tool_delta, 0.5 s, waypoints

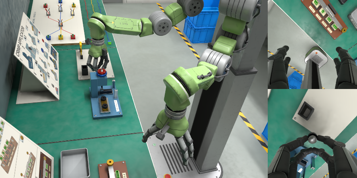R -125 806 1153, 0 100 -1, 66 1 75, 20, tips 19 -17 145, 18 19 145, -18 5 141, -18 -5 141. L 154 684 568, 1 100 0, -82 0 57, 126, tips 18 74 147, 18 -74 147, -18 -74 147, -18 74 147. Base. Camera 1681, 4 62 78, 100 -7 0

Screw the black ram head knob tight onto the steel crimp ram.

R442470412500500395485t500527486i500463480m500478487r500522487 L500500500 B500500500
